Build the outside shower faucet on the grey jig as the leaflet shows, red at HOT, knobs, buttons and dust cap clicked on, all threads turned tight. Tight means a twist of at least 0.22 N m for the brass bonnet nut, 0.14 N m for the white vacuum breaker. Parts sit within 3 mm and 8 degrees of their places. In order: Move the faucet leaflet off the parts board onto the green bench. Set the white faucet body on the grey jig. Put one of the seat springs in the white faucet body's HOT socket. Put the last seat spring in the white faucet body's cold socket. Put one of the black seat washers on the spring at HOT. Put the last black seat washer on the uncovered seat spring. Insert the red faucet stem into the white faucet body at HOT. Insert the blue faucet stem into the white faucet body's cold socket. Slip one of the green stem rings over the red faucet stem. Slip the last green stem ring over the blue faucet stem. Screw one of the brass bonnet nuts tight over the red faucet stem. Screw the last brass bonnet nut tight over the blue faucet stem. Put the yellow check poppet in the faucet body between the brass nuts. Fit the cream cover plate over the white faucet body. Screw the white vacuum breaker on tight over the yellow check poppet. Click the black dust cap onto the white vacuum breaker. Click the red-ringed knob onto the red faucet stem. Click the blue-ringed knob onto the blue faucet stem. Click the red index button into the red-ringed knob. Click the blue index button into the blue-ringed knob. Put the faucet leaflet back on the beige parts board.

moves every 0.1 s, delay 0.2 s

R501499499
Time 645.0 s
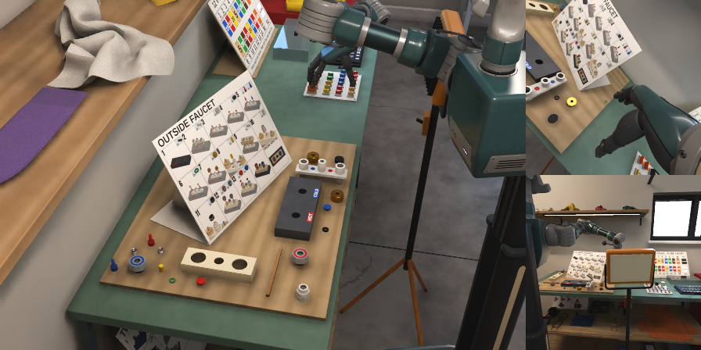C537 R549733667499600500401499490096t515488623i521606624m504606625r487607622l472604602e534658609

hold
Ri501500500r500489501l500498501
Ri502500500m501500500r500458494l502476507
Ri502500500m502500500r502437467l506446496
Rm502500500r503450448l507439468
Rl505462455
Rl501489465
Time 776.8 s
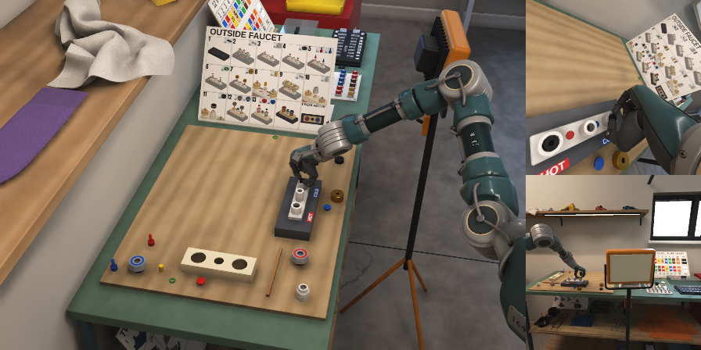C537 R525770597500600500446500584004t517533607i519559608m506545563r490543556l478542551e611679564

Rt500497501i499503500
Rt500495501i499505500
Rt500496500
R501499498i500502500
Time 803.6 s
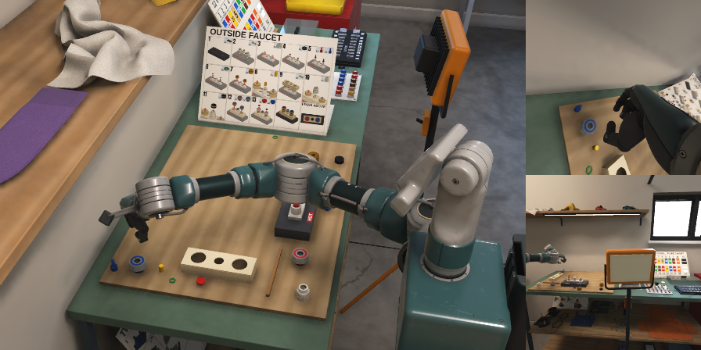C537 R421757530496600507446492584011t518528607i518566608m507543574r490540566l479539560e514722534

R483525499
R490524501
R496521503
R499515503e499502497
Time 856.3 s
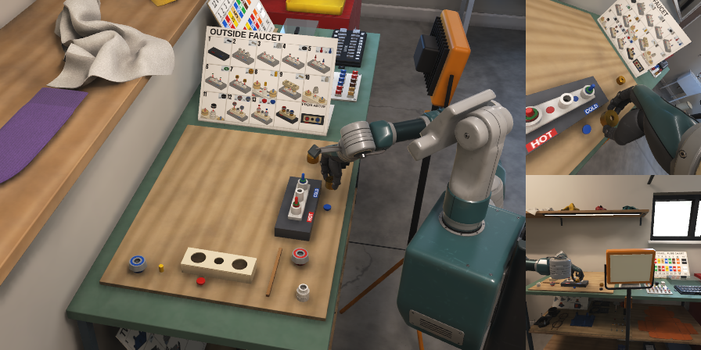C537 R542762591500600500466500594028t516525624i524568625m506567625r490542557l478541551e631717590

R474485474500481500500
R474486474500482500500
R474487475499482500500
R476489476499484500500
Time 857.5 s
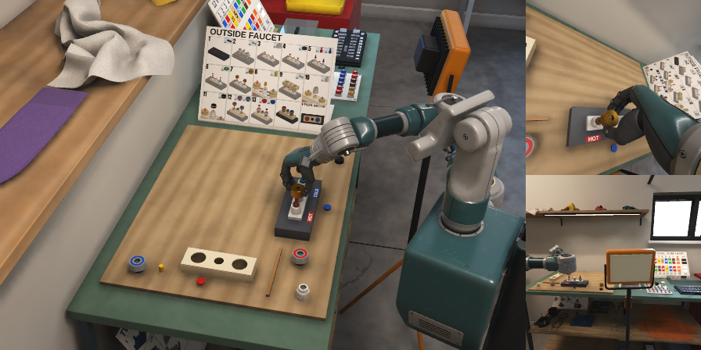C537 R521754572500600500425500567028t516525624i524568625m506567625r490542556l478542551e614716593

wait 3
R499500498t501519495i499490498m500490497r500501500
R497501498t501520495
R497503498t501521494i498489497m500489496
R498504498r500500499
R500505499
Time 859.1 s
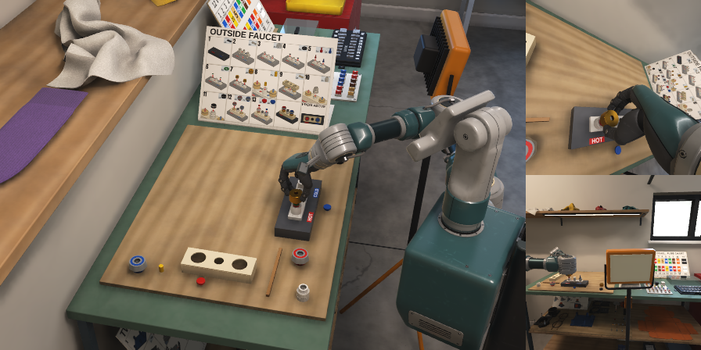C537 R520759572500600500425500567027t515525624i524567625m506567625r490543556l478542551e613717593

R500505498
R500503498
R500501498
R500500498
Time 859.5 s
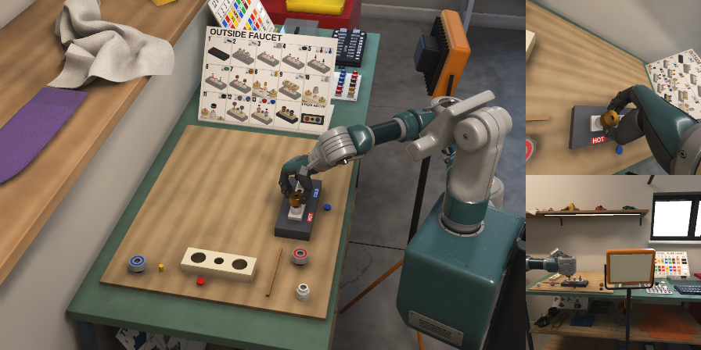C537 R520761572500600500425500567027t515525624i524567625m506567625r490543556l478542551e613718593

hold
R501500498
R501500499
R501501499
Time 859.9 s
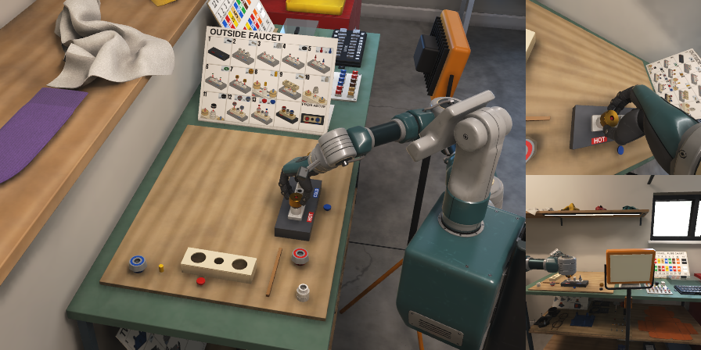C537 R520761572500600500425500567027t515525624i524567625m506567625r490543556l478542551e613718593

hold
R500500499
R499500499
R499501499
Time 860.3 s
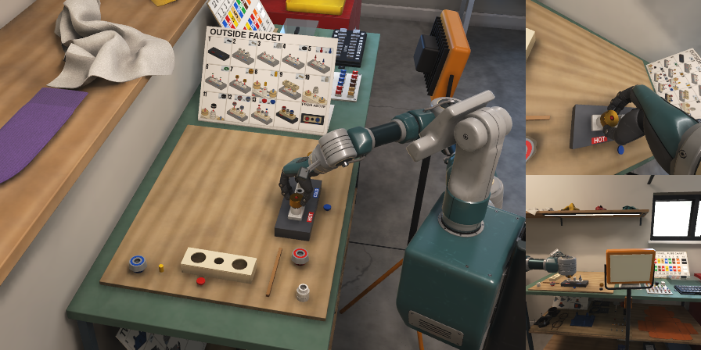C537 R520762572500600500425500567027t515525624i524567625m506567625r490543556l478542551e614719593

R500503498
R501504498
R501504498
R501505499
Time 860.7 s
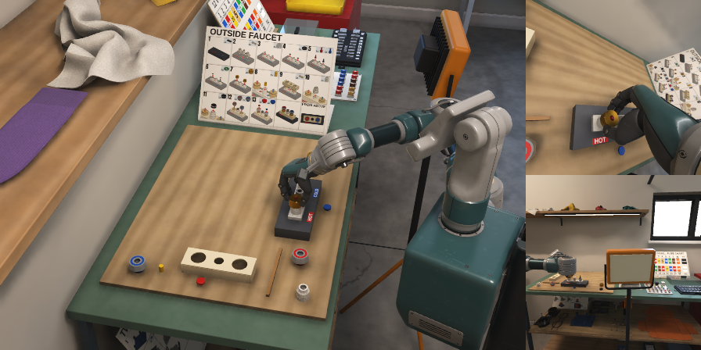C537 R520763572500600500425500567027t515525624i524567625m506567625r490543556l478542551e614719593

R501506499
R500499499
hold
R500499499
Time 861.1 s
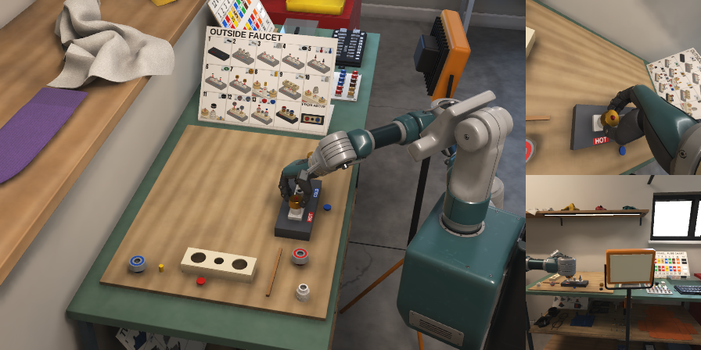C537 R520763572500600500425500567027t515525624i524568625m506567625r490543556l478542551e614719593

hold
hold
hold
R501500498
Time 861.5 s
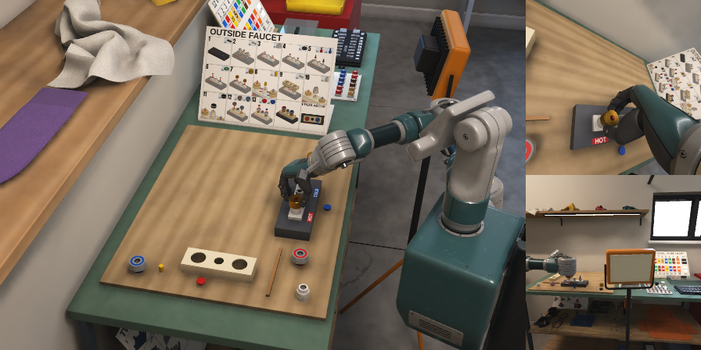C537 R520763572500600500425500567027t515525624i524568625m506567625r490543556l478542551e614719593

hold
hold
R501500498
hold
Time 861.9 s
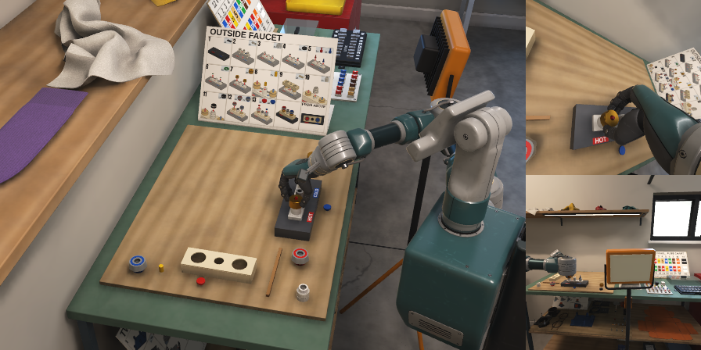C537 R520763572500600500426500567027t515525624i524568625m506567625r490543556l478542551e614719593

R502500498
hold
R501500499
R500499500
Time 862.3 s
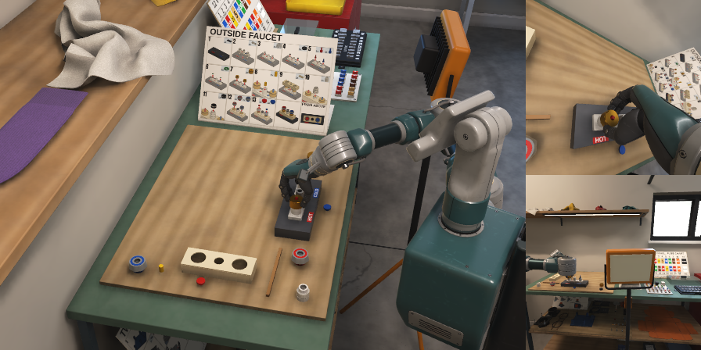C537 R520763572500600500426500567027t515525624i524568625m506567625r490543556l478542551e614719593

R500499501
R499499500
hold
R499499498
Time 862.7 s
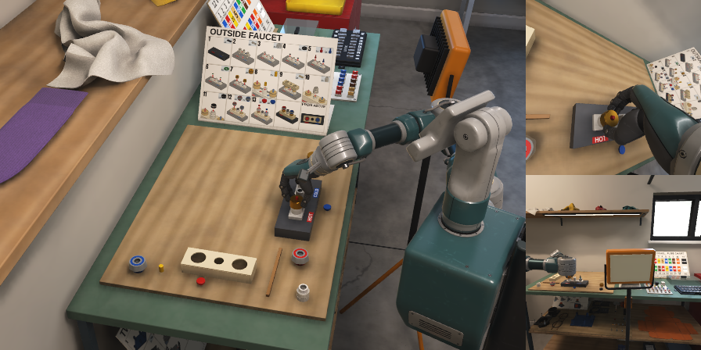C537 R520763572500600500425500567027t515525624i524567625m506567625r490543556l478542551e614719593

hold
hold
R500499497
R501500498
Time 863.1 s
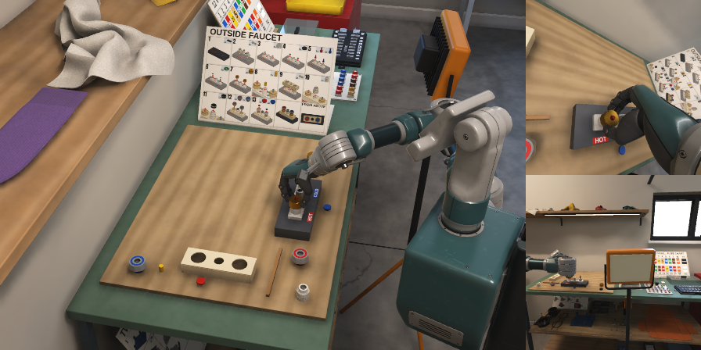C537 R520763572500600500426500567027t515525624i524567625m506567625r490543556l478542551e614719593

hold
hold
hold
hold
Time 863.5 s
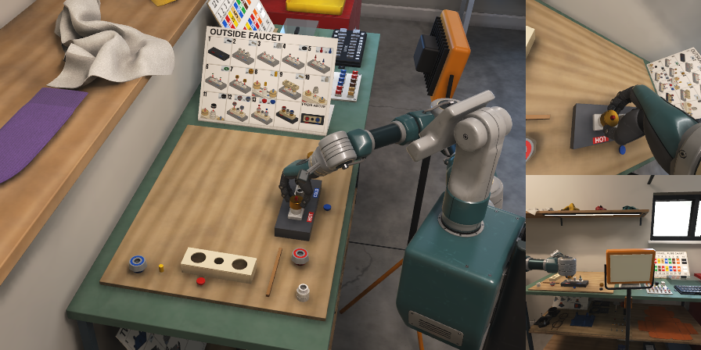C537 R520763572500600500426500567027t515525624i524567625m506567625r490543556l478542551e614719593

R500501499
R500503499
R500505499
R501505498
R500499499
R500499499
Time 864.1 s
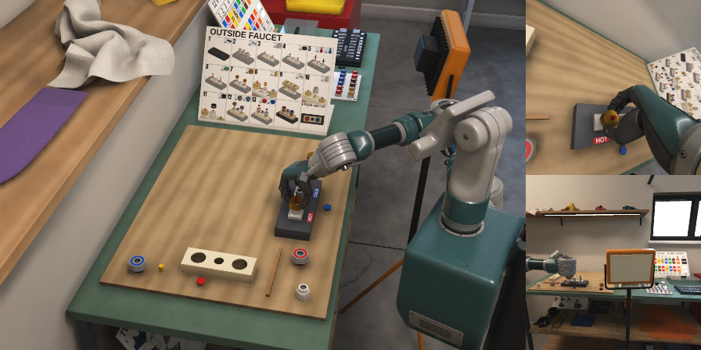C537 R520764572499600500426499567027t515525624i524567625m506567625r490543556l478542551e614720593

hold
hold
hold
hold
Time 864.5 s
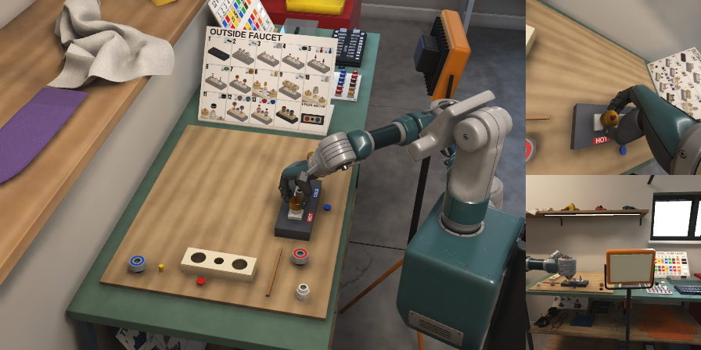C537 R520764572500600500425500567027t515525624i524567625m506567625r490543556l478542551e614720593

R501500499500501500500
R501500499500509500500t502520495i499490498m500491497
R501500499500518500500
R500500498501527500500t501518495i499491497m499492497
R500500498501533500500
R500500498501537500500
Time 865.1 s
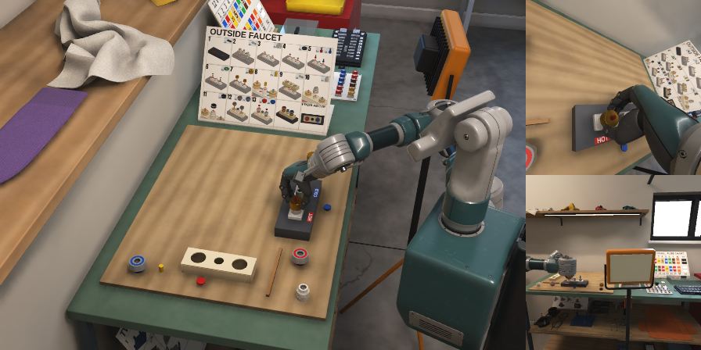C537 R520764572500600500437500578027t516524624i524567625m506567625r490543556l478542551e608721593

R500500499500537500500e464493497
R500499499500535500500t502517496i498492499m500492498e466483496
R500499499501531500500t502513497i499494499m500494498e471477496
R500499499501521500500t501505499i500498499m500498499e481481497
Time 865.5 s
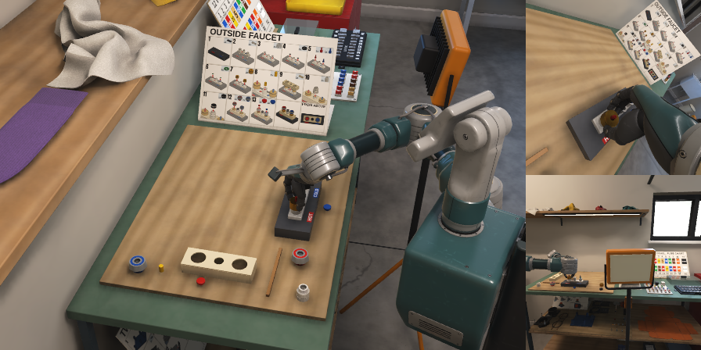C537 R520765572500600500482500598027t515524624i524567625m505567625r490543556l478542551e594719592

Rt500499500i500500499m500501500
R500500499500498500500t500499500i500501500m500501500
R500499499500488499500t500499500i500502500m500502500
R501500499499474499500t501498500i500503500m500502500
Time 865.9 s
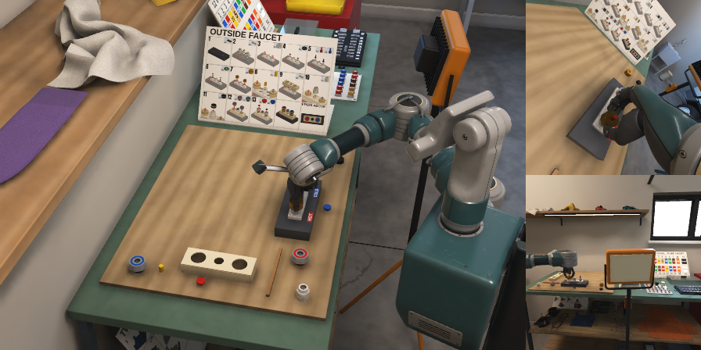C537 R520765572500600501506499600030t515523624i525568625m505568625r490543556l478542551e589714591

R501500499499461500500i500502500m500502500e538477505
R501500499499455500500t500499500
R501498498500453500500e549496503
R501500498500453500500m500501500r500500501
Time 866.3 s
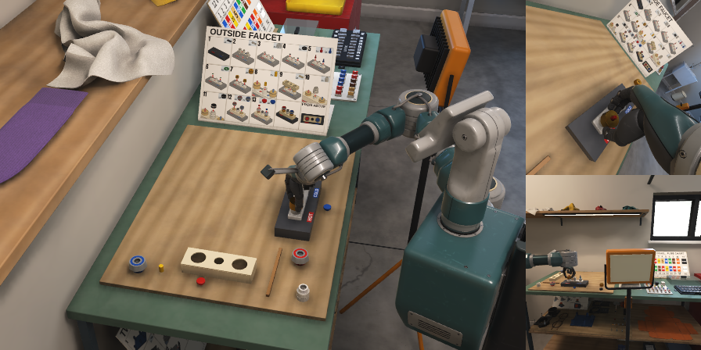C537 R520765572500600500467500595035t515520624i525571625m505570625r490543556l478542551e601708593

R500500499499452500500i500501500m500502500r500499502l500500503
R500500498499452500500r500498506l501498505
R500499498499453500500i499502500m501501500r500499504l500499503
R500499498499457501500l501498504
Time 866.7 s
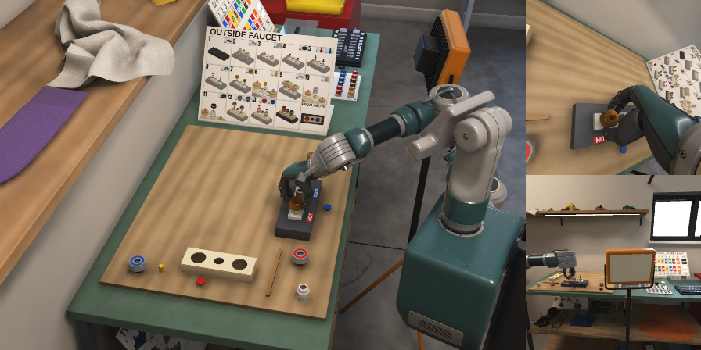C537 R520765572501600500417501555036t515520624i525571625m505572625r490542557l478542553e618710593

R499499499499463501500t500503500i499498500m501497500r500499505l501499504
R500499499499476501500t500505500m500495500r500499505
R500499499499489501500t500505500i500497500m500495500l500500502
R500499499500497501500t500504500i500497500m500495500
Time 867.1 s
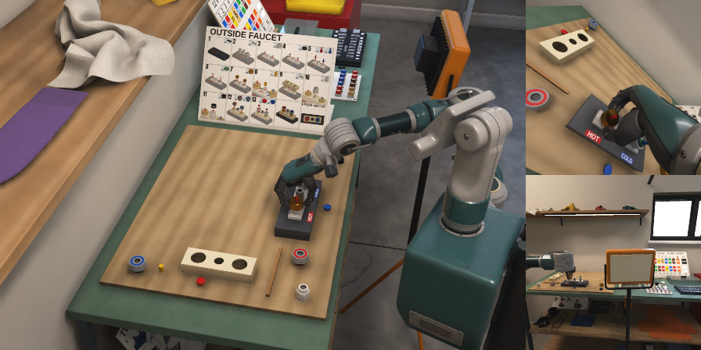C537 R520765572501600500400501503034t515522624i523571625m507571625r490540563l479539558e625711592

Rt500499500m500500499
Rt500504499i500499500m500498499
Rt500512497i500497499m500495498r500500498l500500498
Rt501518496i499494499m500492498r500500497
